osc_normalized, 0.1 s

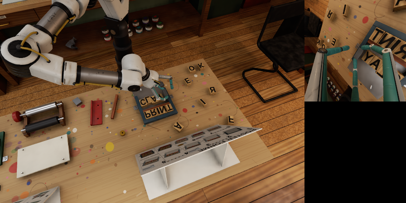R 416 -272 54, 39 38 -84, -61 -57 -55, 45, tips 0 -29 200, 26 14 199, -25 14 199. Base. Camera 596 -818 839, -24 49 -84, 91 40 -3

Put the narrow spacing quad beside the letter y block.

[-0.010, -0.007, -0.014, 0.009, 0.001, -0.010, 0.65, 0.000, 0.000, 0.000, -0.006, 0.001, 0.007, 0.000, 0.000, 0.000, 0.000, 0.000, 0.000]
